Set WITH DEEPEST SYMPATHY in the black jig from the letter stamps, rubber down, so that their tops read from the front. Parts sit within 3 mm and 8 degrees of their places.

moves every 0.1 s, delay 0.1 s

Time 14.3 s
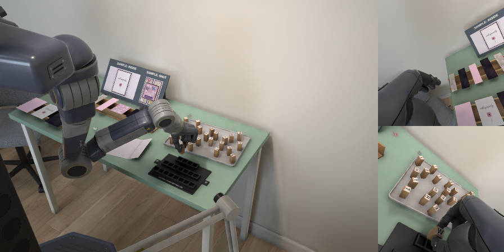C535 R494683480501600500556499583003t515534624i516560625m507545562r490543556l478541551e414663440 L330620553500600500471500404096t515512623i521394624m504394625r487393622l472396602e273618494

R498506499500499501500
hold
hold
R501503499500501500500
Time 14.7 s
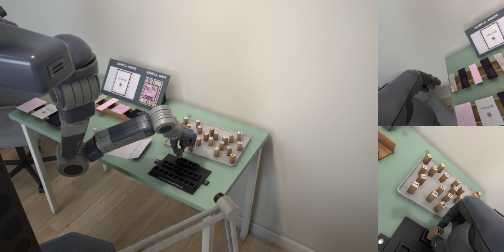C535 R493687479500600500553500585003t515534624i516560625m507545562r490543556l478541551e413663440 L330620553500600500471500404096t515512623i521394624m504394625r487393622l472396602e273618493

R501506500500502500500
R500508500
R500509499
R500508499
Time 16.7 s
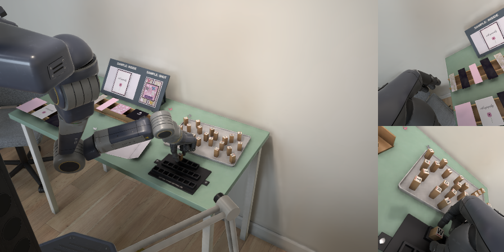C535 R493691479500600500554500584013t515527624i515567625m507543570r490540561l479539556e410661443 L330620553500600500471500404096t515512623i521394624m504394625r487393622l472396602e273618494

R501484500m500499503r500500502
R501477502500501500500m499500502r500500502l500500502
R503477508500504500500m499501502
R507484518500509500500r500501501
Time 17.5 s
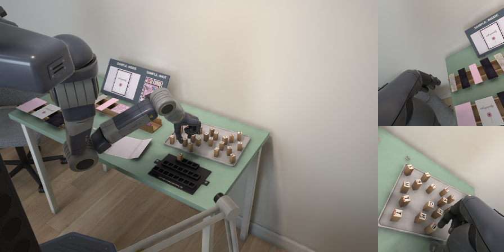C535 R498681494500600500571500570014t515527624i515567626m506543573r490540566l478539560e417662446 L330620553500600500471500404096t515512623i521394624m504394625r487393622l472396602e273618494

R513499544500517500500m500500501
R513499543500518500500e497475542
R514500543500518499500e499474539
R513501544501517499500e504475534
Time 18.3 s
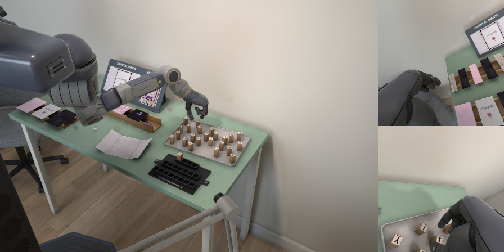C535 R509682531500600499597500526014t515527624i515567626m506543574r490540566l478539560e419642478 L330620553500600500471500404096t515512623i521394624m504394625r487393622l472396602e272618493

R502507508501503500500
hold
hold
hold
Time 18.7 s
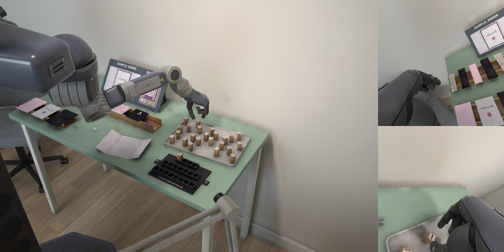C535 R510684534500600500598500522014t515527624i515567626m506543574r490540566l478539560e422641481 L330620553500600500471500404096t515512623i521394624m504394625r487393622l472396602e272618493

hold
hold
R500508499500501500500
R501516500
R501518500
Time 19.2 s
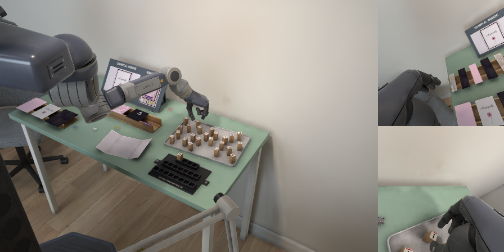C535 R510687534500600500598500521014t515527624i515567626m506543574r490540566l478539560e422641480 L330620553500600500471500404096t515512623i521394624m504394625r487393622l472396602e272618493

R500515499
R500508499
hold
hold
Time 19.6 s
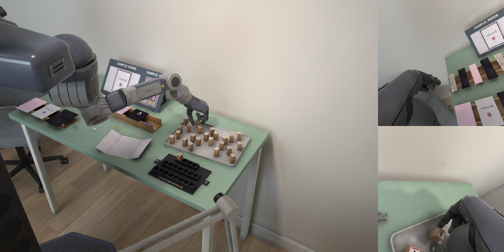C535 R510692535500600500598500521014t515527624i515567626m506543574r490540566l478539560e423643479 L330620553500600500471500404096t515512623i521394624m504394625r487393622l472396602e272618493

Rt500503500i500495500
Rt500504500
Ri500494500
Rt500503500i501494500
Rt500503500i501494500
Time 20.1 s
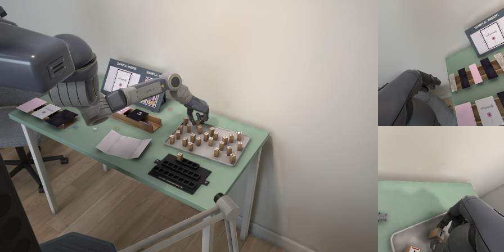C535 R510692535500600500598500521007t515530624i515562626m506543574r490540566l478539560e423643479 L330620553500600500471500404096t515512623i521394624m504394625r487393622l472396602e272618493

Ri501494500
Rt500501500i500497499
Rt501505499i501493498m500500499r500500499l501500499
Rt501510497i502490496m500500497r500500497l501500497
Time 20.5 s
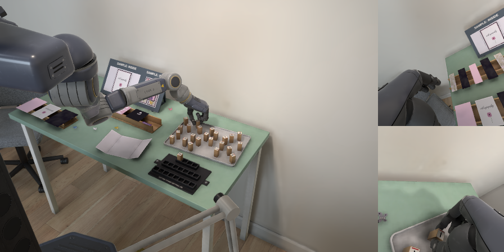C535 R510692535500600500598500521005t515530624i516558626m506543574r490540566l478539560e423643479 L330620553500600500471500404096t515512623i521394624m504394625r487393622l472396602e272618493

Rt501512496i502489496
R500499499t501513496i502488496m500500497r500500497
R500492499t501512497m500500497r500500497l501500498
R500484498500501500500m500500497l501500498
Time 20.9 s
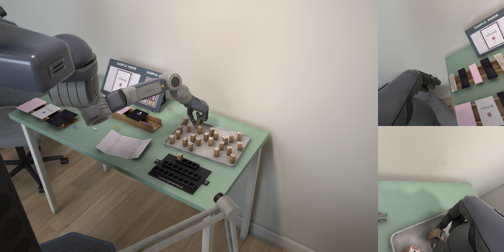C535 R510692534500600500598500521004t515532624i516558626m506543571r490540563l479539557e423643479 L330620553500600500471500404096t515512623i521394624m504394625r487393622l472396602e272618493

R499475493500507500500m500500497r500500497l501500498
R498470486500515500500m500500497r500500497l500500498e492489509
R496474478500524500500e491489508
R494483473500531500500m500500497r500501497l500500498e494492506
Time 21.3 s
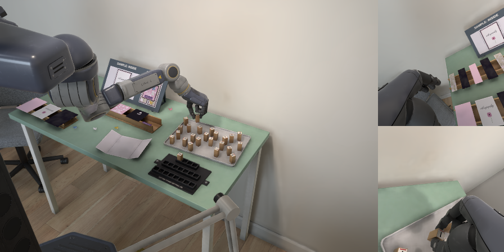C535 R509681531500600500600500505004t515532624i516558626m506544567r490540559l479540554e421640481 L330620553500600500471500404096t515512623i521394624m504394625r487393622l472396602e272618493

R493490470500534500500e497494504
R493495469500535500500m500500497l500501498e500493505
R494498468500536500500
R494500468499536501500t502512497m500501498r499501499
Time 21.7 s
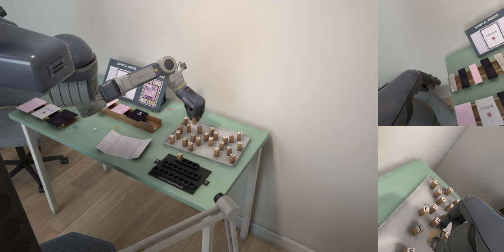C535 R506677518501600501590500456004t515532624i516558626m506544564r491541557l479540552e418637483 L330620553500600500471500404096t515512623i521394624m504394625r487393622l472396602e272618493

R494500469499536501500
R493500469500536500500r499502499l500501499
R493500468500535500500e510491508
R493500469500535501500e512490509
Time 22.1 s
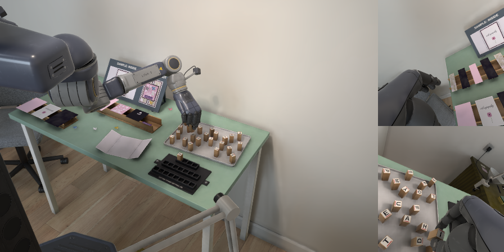C535 R503677505501600500554500416004t515532624i516558626m506545563r490542556l478541551e421635485 L330620553500600500471500404096t515512623i521394624m504394625r487393622l472396602e273618493

R494500469500535501500e515491508
R494500469500535501500e514486510
R494500469500535500500e512477514
R493500469499535500500e514470516
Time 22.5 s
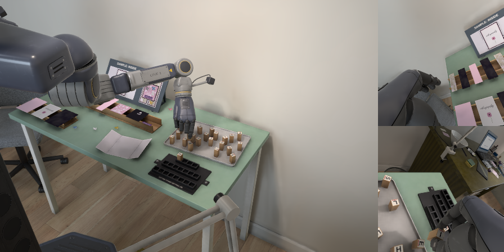C535 R501677491500600501504501400004t515532624i516558626m506545563r490543556l478542551e426630489 L330620553500600500471500404096t515512623i521394624m504394625r487393622l472396602e272618493

R493501470499534500500e517467516
R494504472500532500500e519474511
R495512478500524500500e517489504
R497518485500515501500e513503498
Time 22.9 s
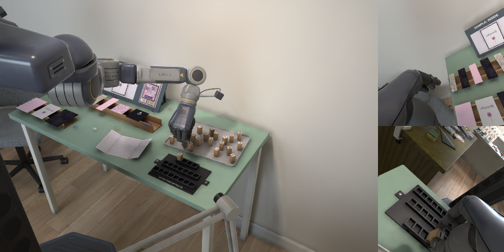C535 R498679479501600500456500410004t515532624i516558626m506545563r490543556l478542551e432618495 L330620553500600500471500404096t515512623i521394624m504394625r487393622l472396602e272618493

R499520492500508501500e509509496
R500518497e506507497
R500511500
hold
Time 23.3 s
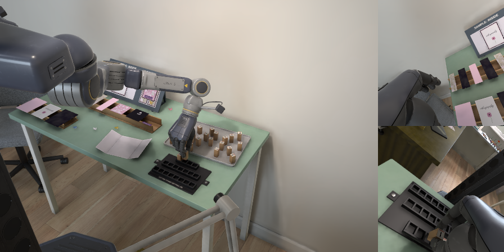C535 R497687477500600500447499415004t515532624i516558626m506545563r490543556l478542551e436619494 L330620553500600500471500404096t515512623i521394624m504394625r487393622l472396602e272618493

hold
hold
R499502499500502500500
R499505499500503500500
R499507499
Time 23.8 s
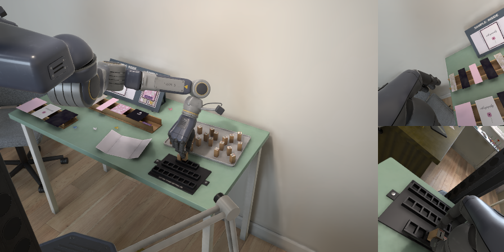C535 R497688477500600500446499416004t515532624i516558626m506545563r490543556l478542551e436620494 L330620553500600500471500404096t515512623i521394624m504394625r487393622l472396602e272618493

R500508499
R500508499
R500507499
R500504499
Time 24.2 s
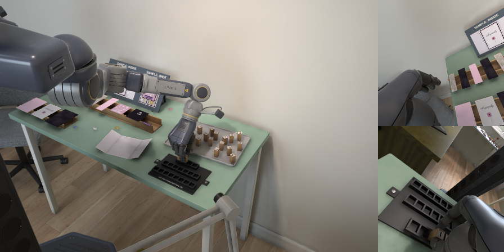C535 R497691477500600500445499417004t515532624i516558626m506545563r490543556l478542551e437621494 L330620553500600500471500404096t515512623i521394624m504394625r487393622l472396602e272618493

hold
hold
Rt501506498i500494498
Rt500501500i500499500
R500499499t500498500i500502500
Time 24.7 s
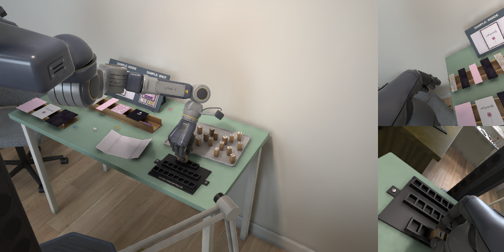C535 R497692477500600500445499416005t515532624i516558626m506545563r490543556l478542551e437622493 L330620553500600500471500404096t515512623i521394624m504394625r487393622l472396602e272618493

Rt500497500i500503500
Rt500496500i500504500
Rt500494500i499508500m500500502r500499502l500499501
Rt500497500m500497504r501497503l501498505
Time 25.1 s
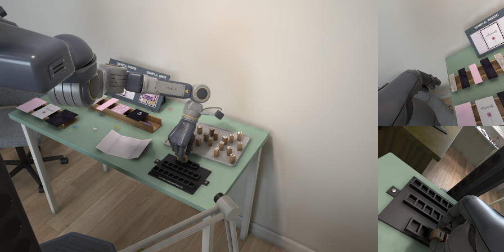C535 R497692477500600500445499416010t515528624i516562626m506545563r490543556l478541551e437622493 L330620553500600500471500404096t515512623i521394624m504394625r487393622l472396602e272618493

Rt500499500m500499507r500498506l500499504
Rm500500504r500499504l501498504
Ri500500499m500500503r500500503l501499504
R500497499m500500502r500500502l501499504
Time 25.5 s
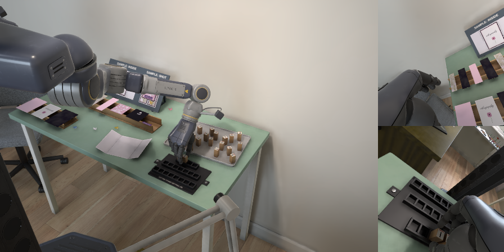C535 R497692477500600500445499416015t515526625i515568626m506543569r490540561l478539556e437622493 L330620553500600500471500404096t515512623i521394624m504394625r487393622l472396602e272618493

R500491499m500500502r500500502l500501503
R502484502500497500500m500500502r500500502l500500501
R505479507500490500500m500500502r500500502l500500501
R509480513500482500500m500500502r500500502e492493503
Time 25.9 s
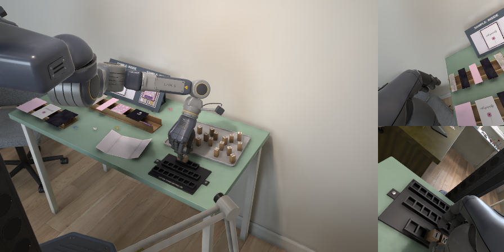C535 R497687477500600500448499414014t515526625i515568625m506543571r490540564l478539559e436621494 L330620553500600500471500404096t515512623i521394624m504394625r487393622l472396602e272618493

R513485519500475500500m500500502r500500502e491495502
R515491523500470500500m500500502e489500500
R515495524500468500500m500501502e489504499
R515497524500467500500e489505498
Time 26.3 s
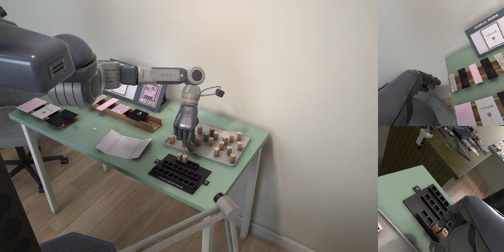C535 R503681486500600499485499401014t515526625i515568625m507543573r490540566l478539560e432619495 L330620553500600500471500404096t515512623i521394624m504394625r487393622l472396602e273618493

R515499523501467500500e489505498
R515500524501468500500e490506497
R516500524500468499500e491506497
R516501524500468499500
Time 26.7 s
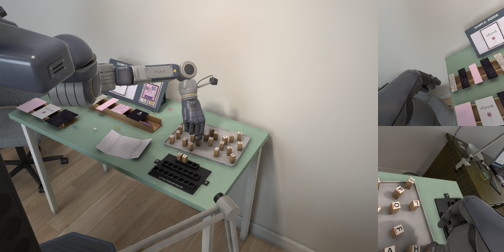C535 R509681498500600500534500406015t515526625i515568625m507544574r490540566l478539560e428621494 L330620553500600500471500404096t515512623i521394624m504394625r487393622l472396602e272618493

R515502523501468500500
R514503522501469500500
R514504521500471500500e496503498
R511506516500477500500
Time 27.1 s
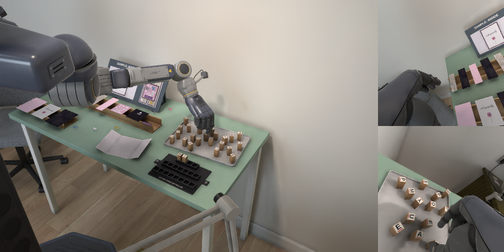C535 R516682508500600500573500432015t515526625i515568625m507544574r490540566l478539560e425624492 L330620553500600500471500404096t515512623i521394624m504394625r487393622l472396602e272618493

R507508509501486500500
R504507503501494499500
hold
R500500500500499500500
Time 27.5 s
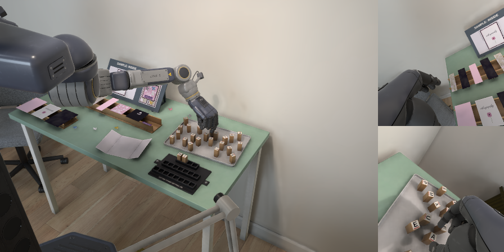C535 R518685512500600500585500447015t515526625i515568625m507544574r490540566l478539560e425625491 L330620553500600500471500404096t515512623i521394624m504394625r487393622l472396602e272618493

hold
hold
R500508499
R500515499501501500500
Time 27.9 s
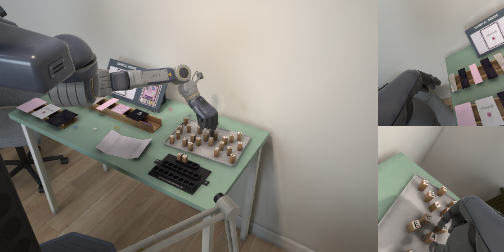C535 R518685512500600500585500447015t515526625i515568625m507544574r490540566l478539560e424626491 L330620553500600500471500404096t515512623i521394624m504394625r487393622l472396602e272618493

R500517499
R500515499
R500509499
hold
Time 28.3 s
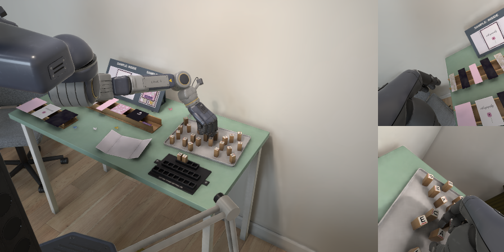C535 R518692513500600500585500447015t515526625i515568625m507544574r490540566l478539560e426629490 L330620553500600500471500404096t515512623i521394624m504394625r487393622l472396602e272618493

hold
Rt500505500i500497500
hold
Rt500505500i500497500
Rt500505500i500496500
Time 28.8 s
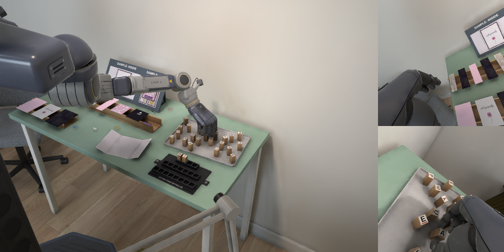C535 R518692513500600500585500447010t515530625i516565625m507544574r490540566l478539560e426629490 L330620553500600500471500404096t515512623i521394624m504394625r487393622l472396602e272618493

Rt500505500
Rt500505500i500496500
Rt500505500i500496500
Rt500503499i500497499
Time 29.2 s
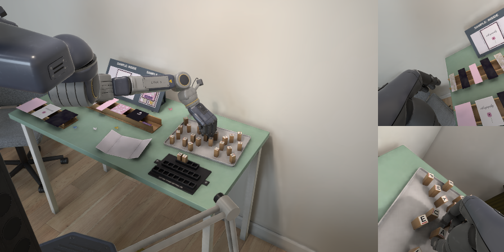C535 R518692513500600500585500447004t515534625i515563625m507544574r490540566l478539560e426629490 L330620553500600500471500404096t515512623i521394624m504394625r487393622l472396602e272618493

Rt500507497i501493498m500500497r500501498l501501498
Rt501511495i502489496r500500497
R501499499t501511496i502490497m500500497l501500497
R500493499t501511497i502489497m500500497r500500497l501500497
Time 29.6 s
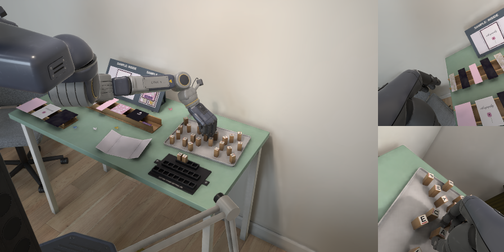C535 R518692513500600500585500447002t515535624i516561625m507544572r490540564l479540558e426629490 L330620553500600500471500404096t515512623i521394624m504394625r487393622l472396602e272618493

R500485498500499500500m500500497r500500497
R497477493500495500500m500500497r500500497l500500498e487491503
R493473485500489500500m500500497r500500497l500500498e477490502
R486477475500480501500
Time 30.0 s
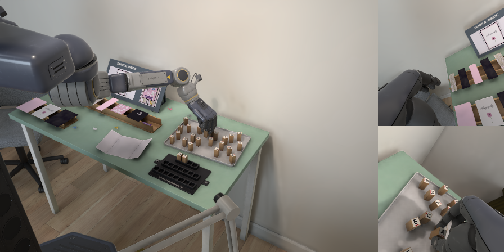C535 R517685511500600500587500451002t515535624i516561625m507544569r490540561l479539555e423627490 L330620553500600500471500404096t515512623i521394624m504394625r487393622l472396602e272618493

R481485465500472501500m500500497r500501497l500501498
R479493458500468500500e464512482
R479497455499466499500m500500497l500501498e472526474
R480499455499466500500e482533470
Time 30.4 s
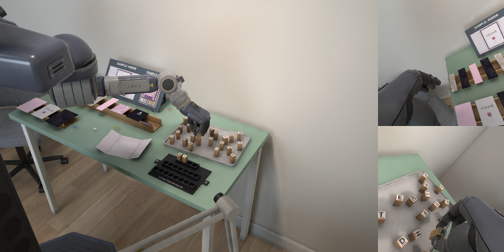C535 R509679495499600500600501491002t515535624i516561625m507544565r490541558l479540553e408627486 L330620553500600500471500404096t515512623i521394624m504394625r487393622l472396602e272618493

R480499457500466500500m500501498r499501499l500501499
R479500458501465500500
R479501458501465501500
R479503458500465501500r500502499e514534465
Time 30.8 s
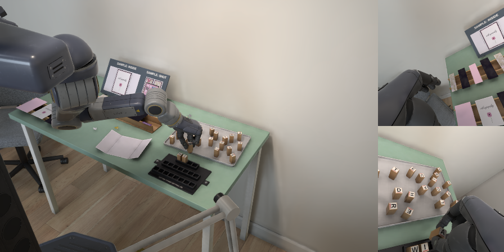C535 R500679477501600500591500541003t515535624i516561625m507545563r490542557l478541551e403643471 L330620553500600500471500404096t515512623i521394624m504394625r487393622l472396602e273618493

R479505459500466501500e518526473
R480510462500469501500e518520477
R483515467501474501500
R489517479501483502500
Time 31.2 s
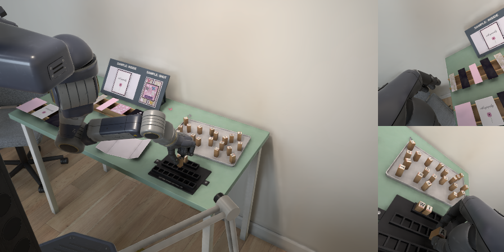C535 R492682460501600499562500579003t515535624i516561625m507545563r490543556l478542551e409655458 L330620553500600500471500404096t515512623i521394624m504394625r487393622l472396602e273618494

R495516490500492502500
R498510496
hold
hold
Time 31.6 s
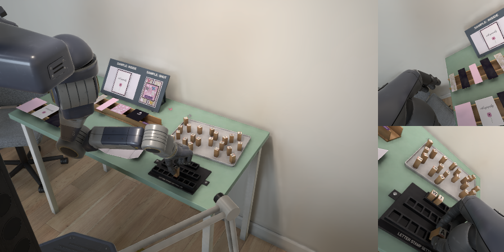C535 R490687456500600500552500585003t515535624i516561625m507545563r490543556l478542551e411657455 L330620553500600500471500404096t515512623i521394624m504394625r487393622l472396602e273618494

hold
R500503499501502500500
R500506499501504499500
R500508500t502511497
R500509500500501500500
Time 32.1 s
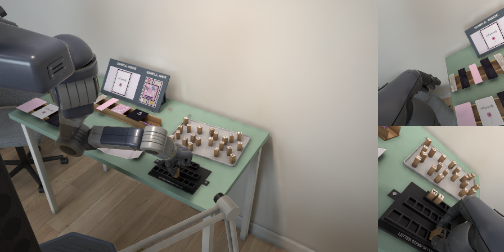C535 R490688456500600501555499584003t515535624i516561625m507545563r490543556l478542551e410656457 L330620553500600500471500404096t515512623i521394624m504394625r487393622l472396602e273618494

R500509499
R500507499
R500504499
hold
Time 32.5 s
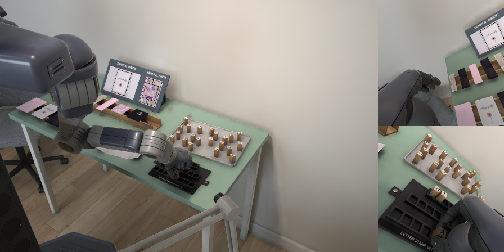C535 R490692456500600501556499583003t516535624i516561625m507545563r490543556l478542551e409655458 L330620553500600500471500404096t515512623i521394624m504394625r487393622l472396602e273618494

hold
Rt502508497i501492497
Rt500503499i500497499
R501501499t500499500i500501500
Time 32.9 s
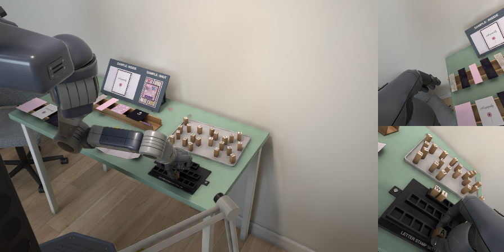C535 R490692456501600501556499583003t516535624i516561625m507545563r490543556l478542551e409655458 L330620553500600500471500404096t515512623i521394624m504394625r487393622l472396602e273618494

Rt500498500i500502500
Rt500497500i500504500
Rt500496500i500504500
Rt500493500i500505500m500499505r500498503l500499502
